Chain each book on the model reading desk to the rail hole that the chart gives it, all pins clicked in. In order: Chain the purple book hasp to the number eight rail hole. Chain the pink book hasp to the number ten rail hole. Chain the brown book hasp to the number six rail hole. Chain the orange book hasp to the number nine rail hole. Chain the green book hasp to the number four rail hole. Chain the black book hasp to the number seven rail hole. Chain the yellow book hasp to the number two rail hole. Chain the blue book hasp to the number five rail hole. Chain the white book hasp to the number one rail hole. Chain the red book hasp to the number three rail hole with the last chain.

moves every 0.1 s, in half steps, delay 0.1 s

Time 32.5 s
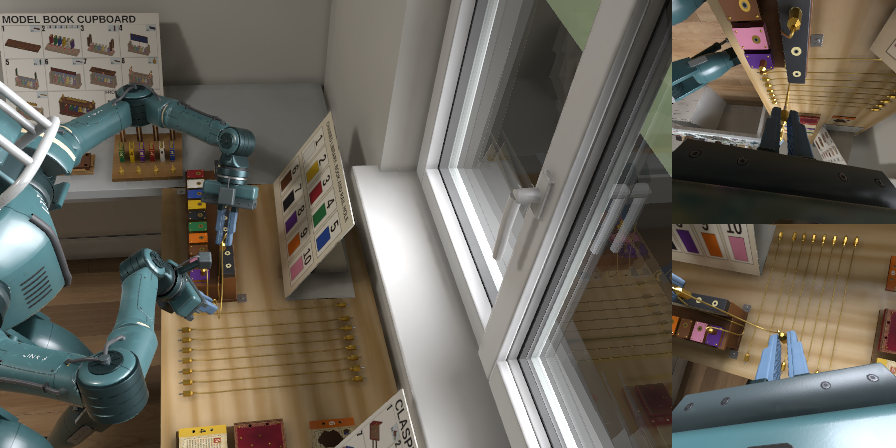C544 R463802498550580533556500417010e443738408 L466800537492578438599500487010e409767612

R470516634511500485500 L503508506
R470518629511498485500 L503508506
R476524613508498490500 L505514506
R479530594506500495500 L507522505
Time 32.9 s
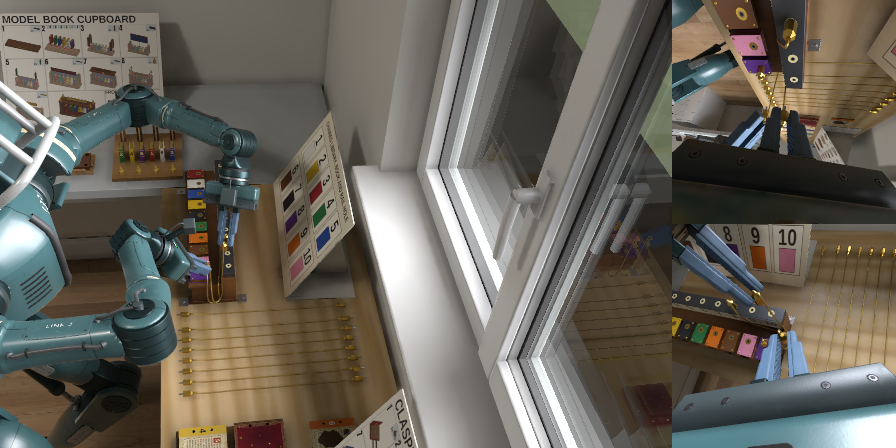C544 R457806526558572539556500417010e447744437 L466801538492578438599500487010e409768612

R484534566 L507530502
R485534540 L506532500
R490528519 L506526500
R495518507 L503518500
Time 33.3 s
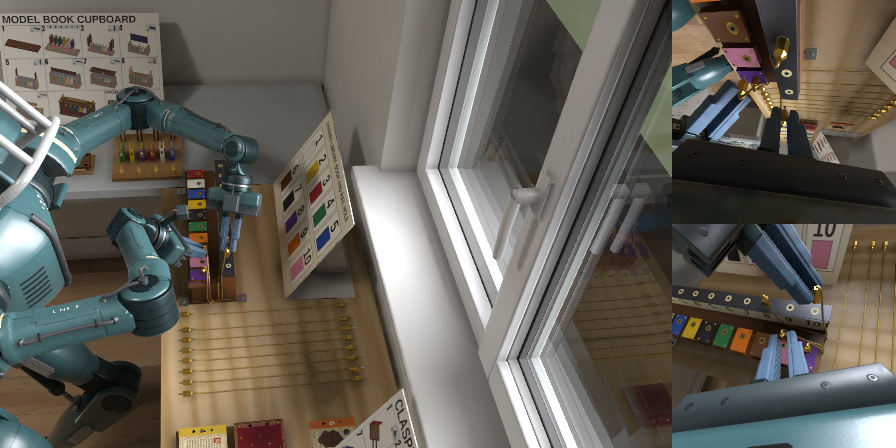C544 R453812542559569541556500417010e445750453 L467807539491578438599500487010e409770612

hold
R499502499 L500502500
hold
hold
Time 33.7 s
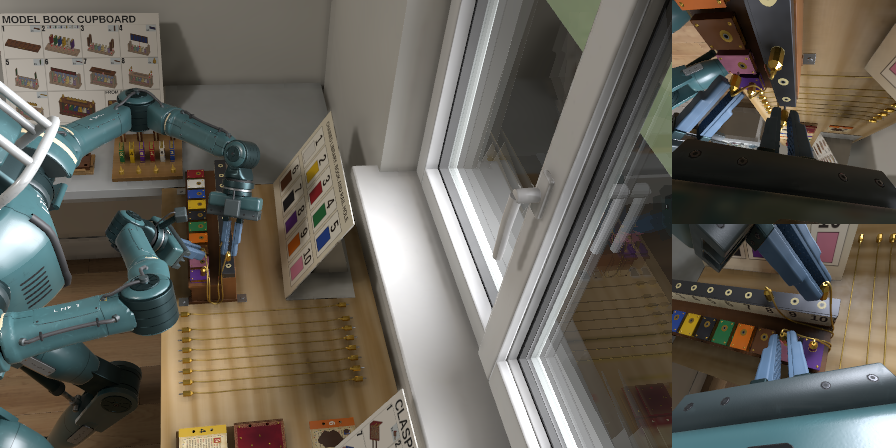C544 R452815543559569541556501417010e445752454 L468810539492578438599500487010e409770612

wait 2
R504508502499500501500 L500508500497500500500
R507516502 L500514500
R506516500499500501500 L500514500
R501510499 L500512500
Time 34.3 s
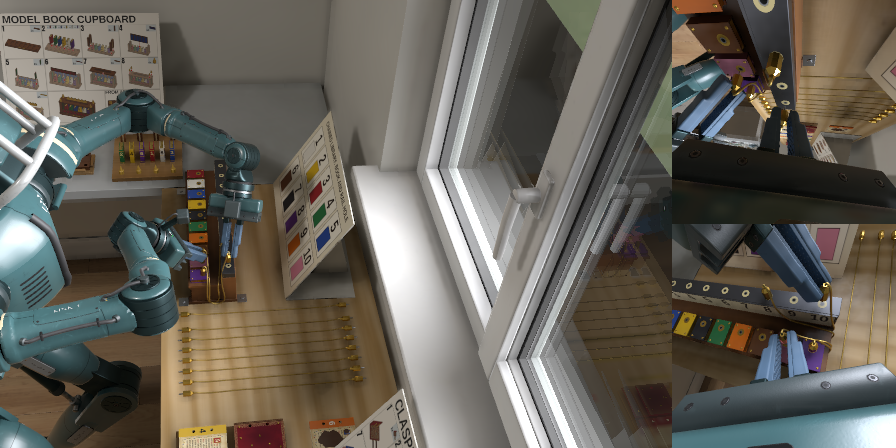C544 R453817543559570540556500417010e445753454 L468811539492577437599500487010e409771612

R500512500 L500514500
R500516500 L500516500
R500524500 L500520500
R499530499 L500524500e500502500
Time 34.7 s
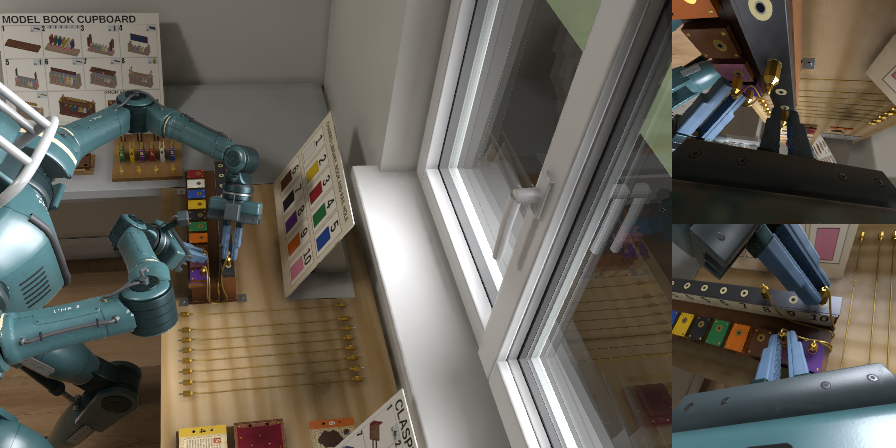C544 R453818543560569541556500417010e445753455 L468813539492577437599499487010e408772612

R499528499 L500522500e500500500
Le500502500
hold
hold
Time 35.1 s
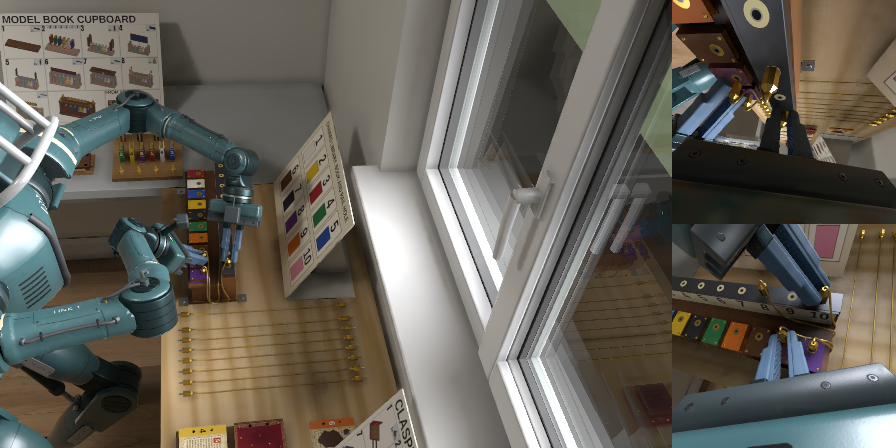C544 R453819543560568541556500417010e445755455 L468815538492577436599499487010e408772612

hold
R501510501
R503504503
R503496503
R503490503
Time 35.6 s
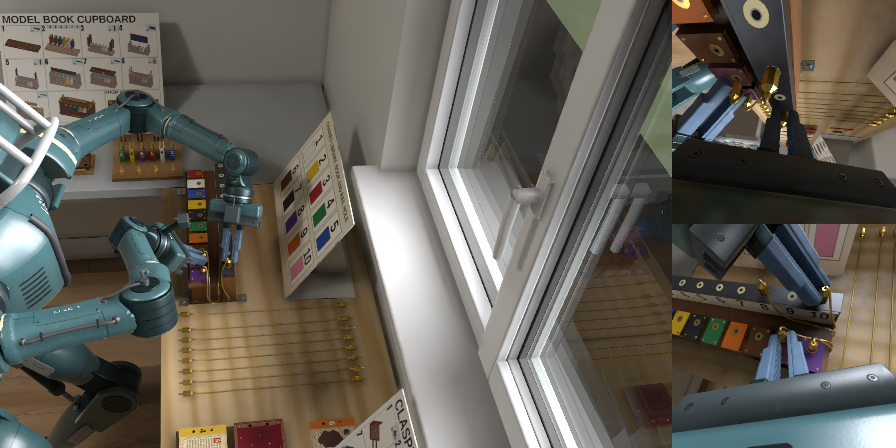C544 R453819543559570540556500417010e445754455 L468815538492576436599499487010e408772612

R501488501
R500492500
R500496500
hold
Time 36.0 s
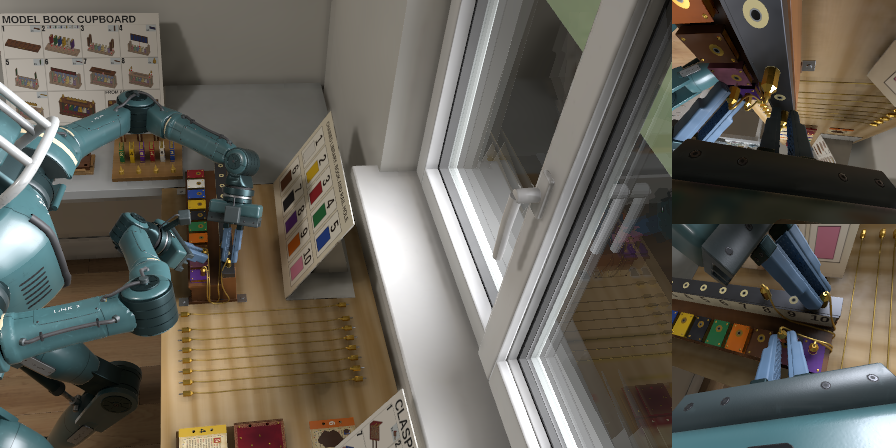C544 R453817543559570540556500417010e445753455 L468815538492576436599499487010e408772612

hold
R501506501501500499500
R501512501
R500514500501500499500
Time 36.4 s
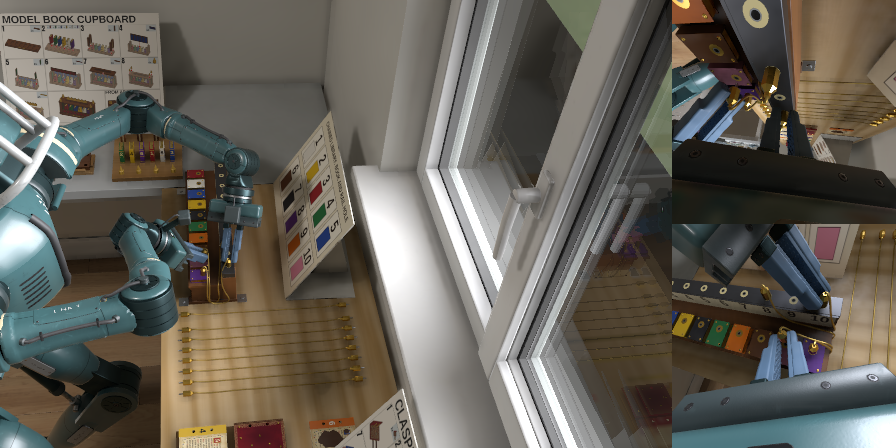C544 R453818543559570541556500417010e445753455 L468815538492576436599499487010e408772612

R500514500
R500514500
R501518501
R501526501
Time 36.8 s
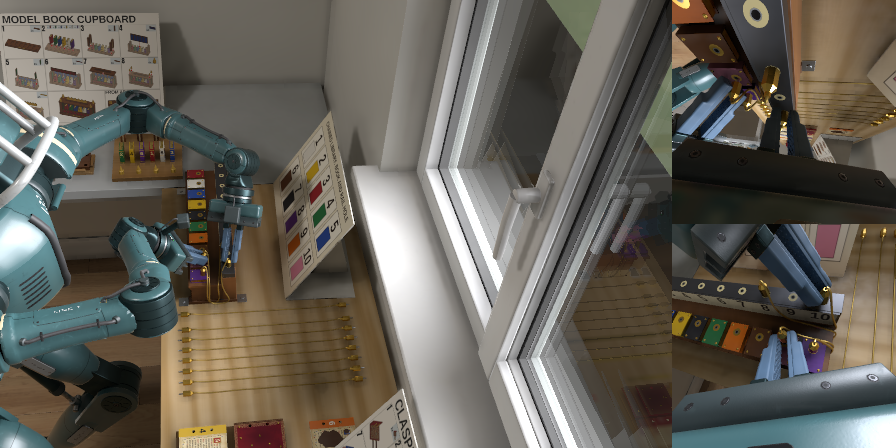C544 R453819543560568541556500417010e444755455 L468815538492577436599499487010e408772612

R501532501
hold
R500526500
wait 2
R500514500494500508500
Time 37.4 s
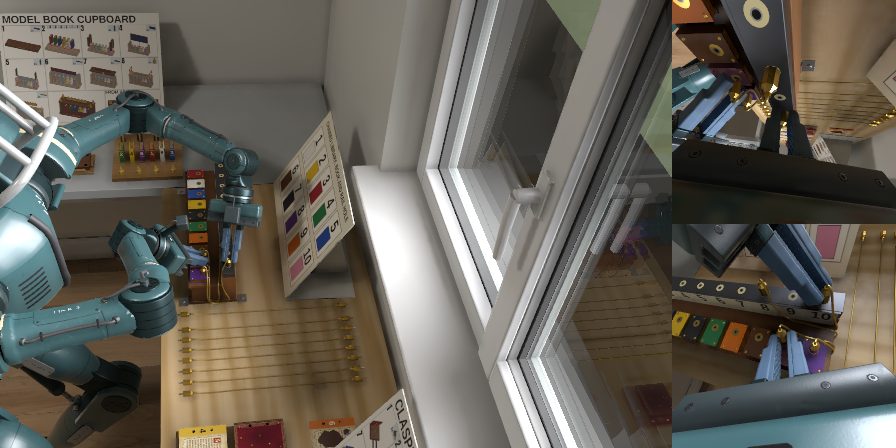C544 R454820543561567542556500417010e444755455 L468815538492577436599499487010e408772612

R500504500492500512500
R500502500
R499502501498500504510
R500502500499500501507
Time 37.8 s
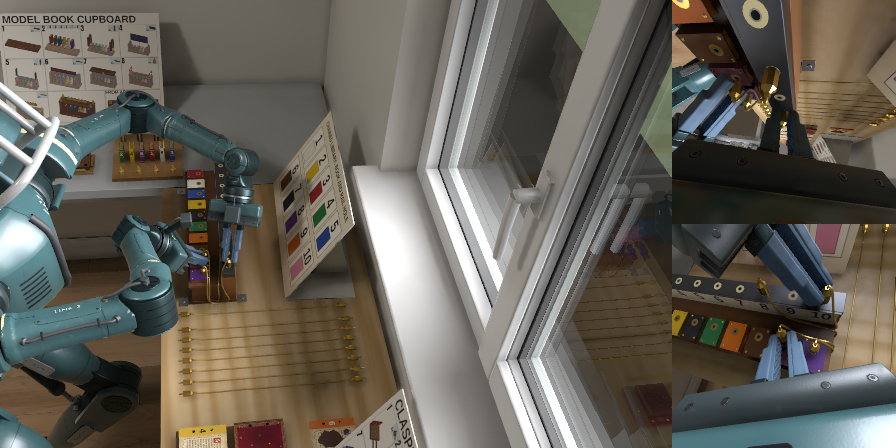C544 R454820543558571540556500417010e444754455 L468815538492576436599499487010e408772612

R500502500
hold
R500500500500500500500
R499496499
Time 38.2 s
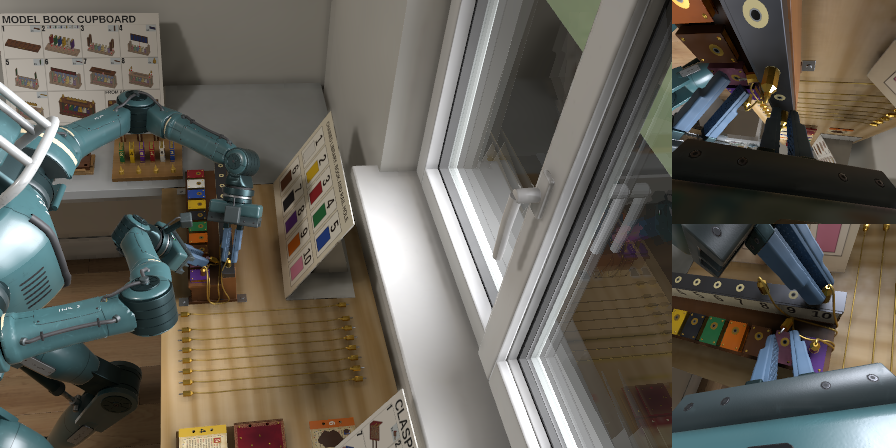C544 R453820543558572539556500417017e444754455 L468815538492576436599499487010e408772612

R499492499501500499500
R499494499
R500498500
hold
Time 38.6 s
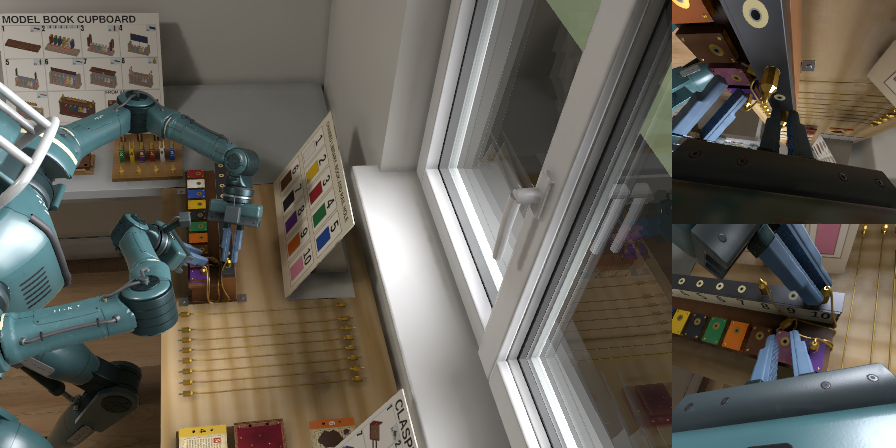C544 R453819543558571540556500417017e444754455 L468815538492576436599499487010e408772612

R501500501500500500483
hold
R500502500
hold
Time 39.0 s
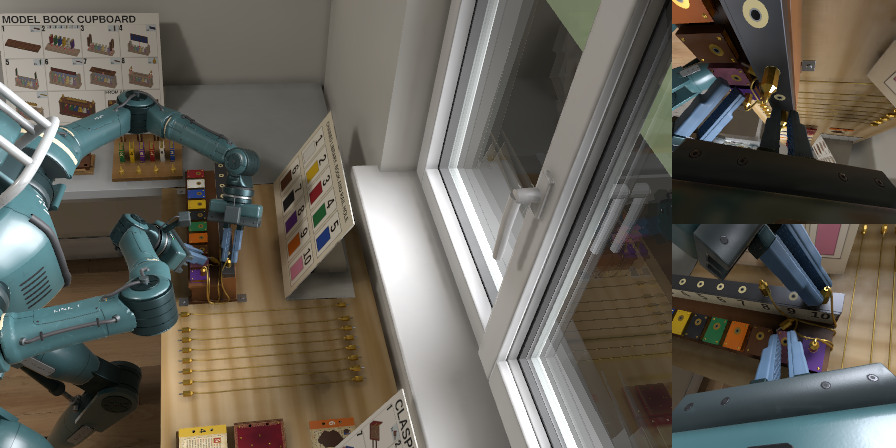C544 R453819543558571540556500417006e444754455 L468815538492576436599499487010e408772612

hold
R501510501
R501518501
R500516500
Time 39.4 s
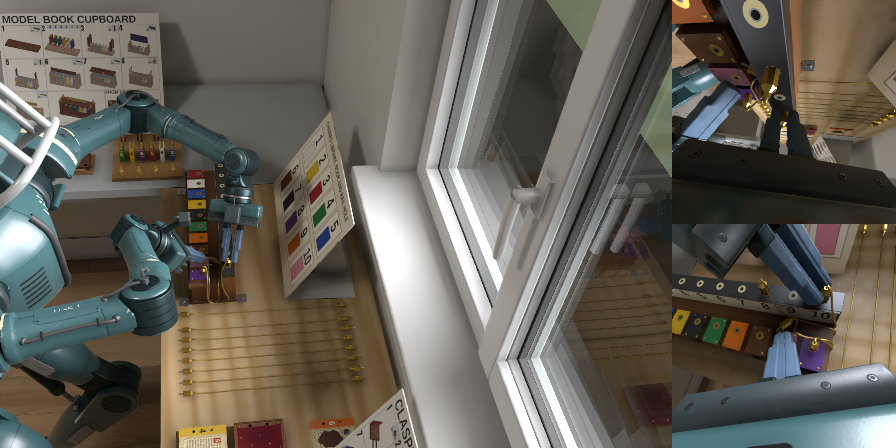C544 R453820543558571540556500417000e444754455 L468815538492576436599499487010e408772612

hold
hold
R500506500 L500506503
R500502500499500501510 L500502503501500501510
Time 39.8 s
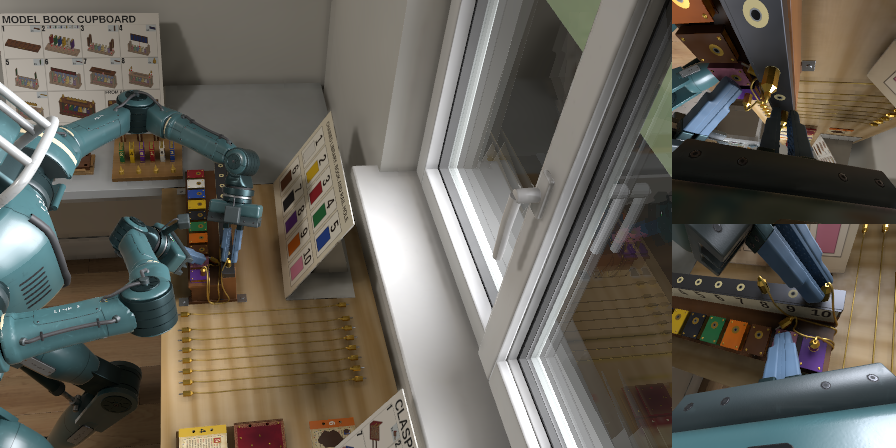C544 R453820543559570540556500417000e444755455 L468815538492577436599499487010e408772612

R499496499499500501507 L500500503501500501507
R496490496499500501512
R486478491 L500492503
R474472486500500500511 L501484507503500500500
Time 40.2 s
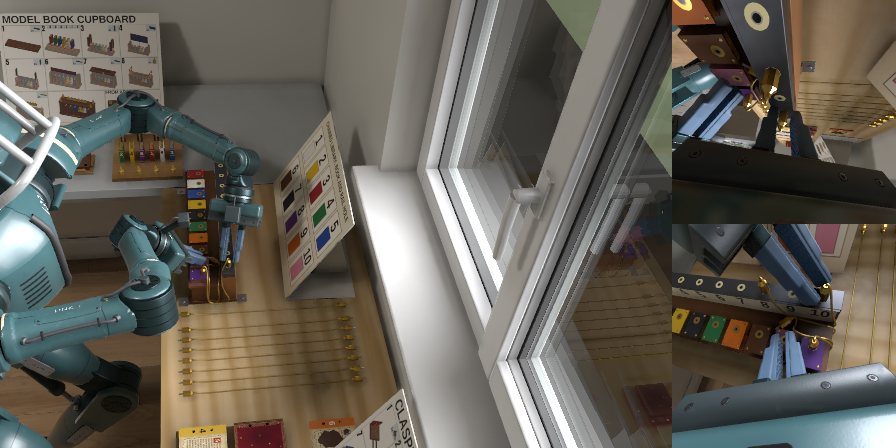C544 R452819542558571540556500417011e444754455 L468815539491577436599500487017e408772612

R456472478 L498474513507498499500
R443476473 L492472512517496498500
R446482476 L484482503533492498500
R463488482 L476500497547490498497
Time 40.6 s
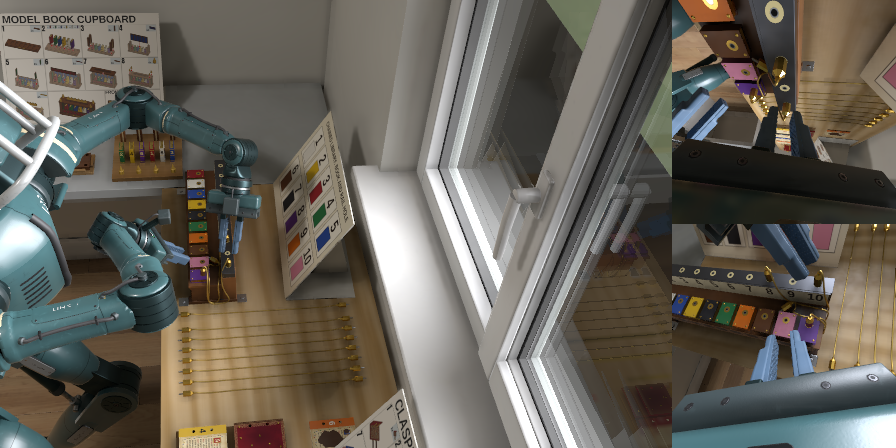C544 R442813538558571540556500417017e445750454 L467809541493582443599500489017e408769612

R479496492 L472512496554488497500
L470518497554488497500
L469524498551488497500e540490475
L470526500544490498500e535492479
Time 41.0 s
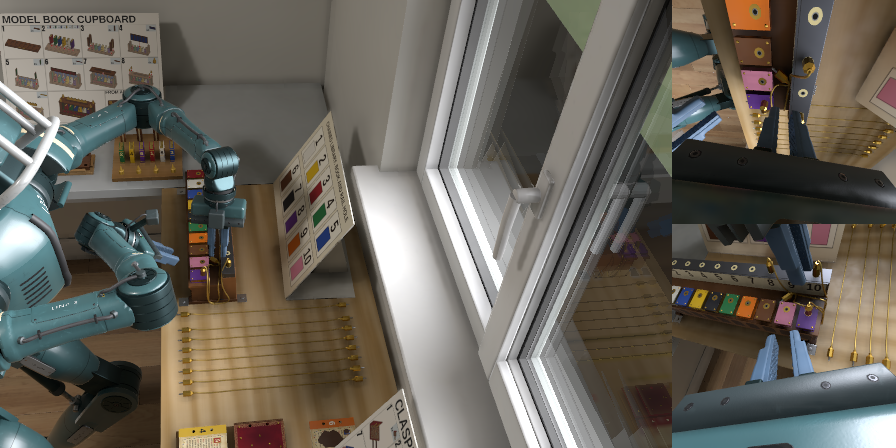C544 R439812536558571540556500417017e444749454 L461812540498598478600501498014e413766610

L477522502531494499500
L486514502520496498500
L493506501510498499500
hold
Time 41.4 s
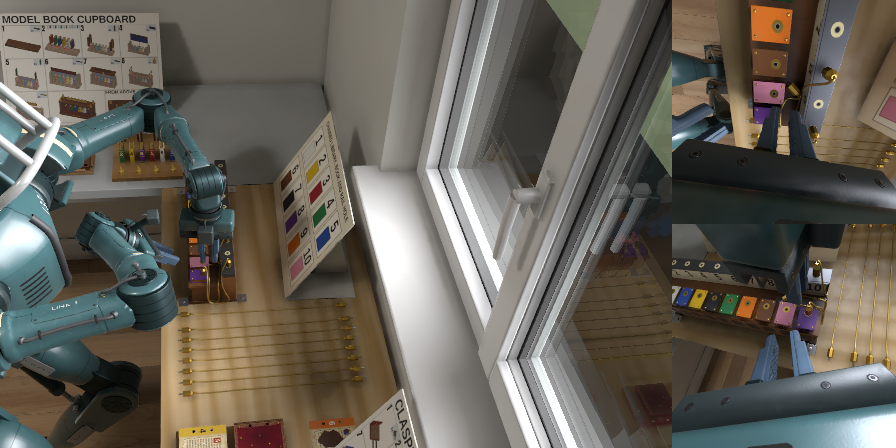C544 R439812536558571540556500417017e444749454 L457816540501600499600499502014e419766606

hold
hold
L499506499
L499512499500502500500
L499518499500504500500
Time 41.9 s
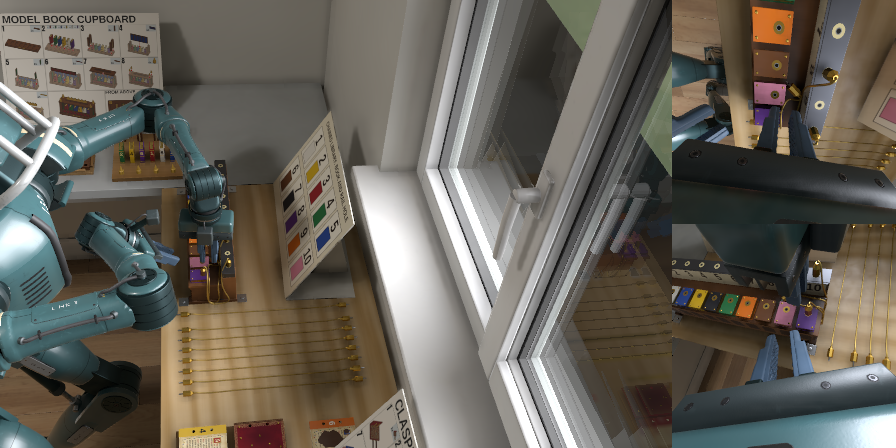C544 R439812536558571540556500417017e444749454 L457816540500600499600500502014e419766606

L499522499501506501500
L499522499
L500518500500502500500
L500512500
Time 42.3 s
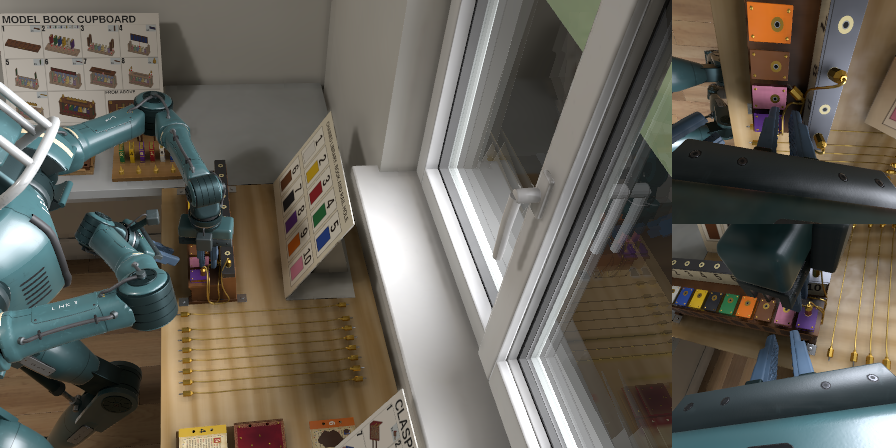C544 R439812536558571540556500417017e444749454 L456821540499600500600501499014e420767605

hold
L500502500
L500502500500500500486
hold
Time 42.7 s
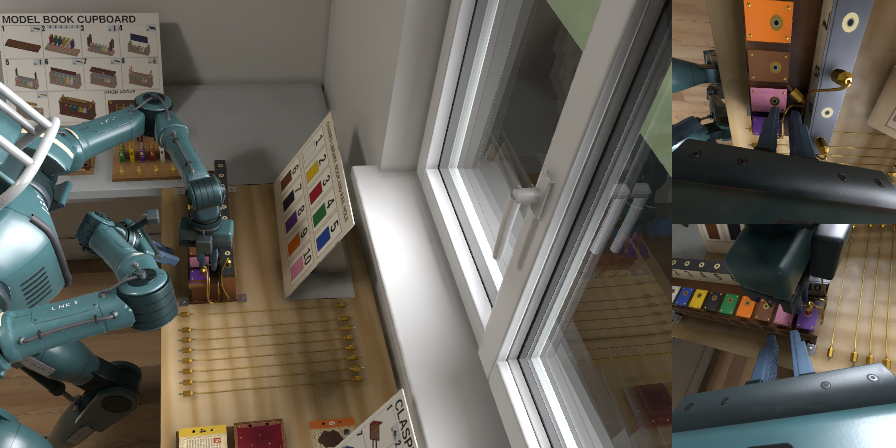C544 R439812536558571540556500417017e444749454 L456822540500600500600500499014e419768605

hold
hold
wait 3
L499498501
L497492503
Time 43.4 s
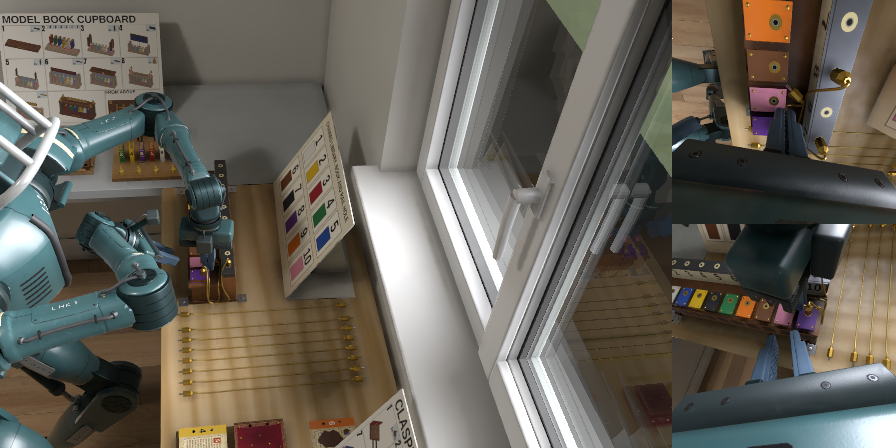C544 R439812536558571540556500417017e444749454 L456822540500600500600500499001e420768605

L497484503
L497476503
L497470503494504503500
L496466504487508504500
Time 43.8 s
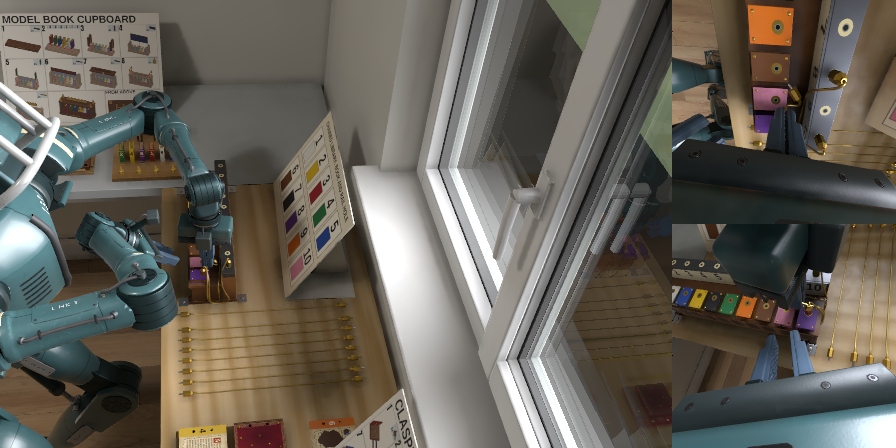C544 R439812536558571540556500417017e444749454 L456819541500600500600500499001e419767606

L497466505477514507500
L497466505466522509500
L497468505457528512500
R500498500 L495466507451532514500
